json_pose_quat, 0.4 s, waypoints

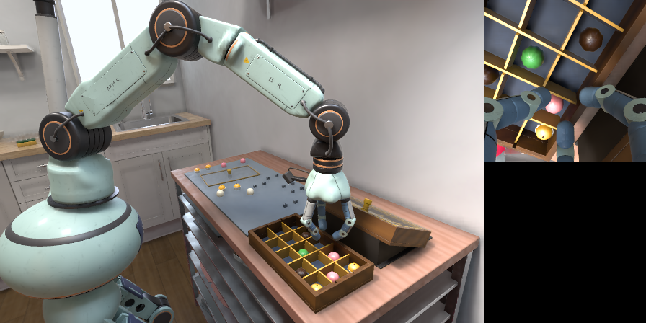R 421 -413 70, -1 1 -100, 100 -7 -1, 32, tips 0 -24 147, 21 12 147, -21 12 147. Base. Camera 28 -789 425, 44 84 -32, 87 -48 -8
{"arm": {"position": [0.421, -0.413, 0.070], "rotation": [0.005, -0.731, -0.682, 0.000], "gripper": 0.032, "thumb": [0.000, -0.024, 0.147], "index": [0.021, 0.012, 0.147], "middle": [-0.021, 0.012, 0.147]}, "base": [0.000, 0.000, 0.000]}

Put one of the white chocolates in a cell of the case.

{"arm": {"position": [0.431, -0.248, 0.074], "rotation": [0.005, -0.722, -0.691, 0.000], "gripper": 0.031, "index": [0.020, 0.012, 0.147], "middle": [-0.020, 0.012, 0.147]}}
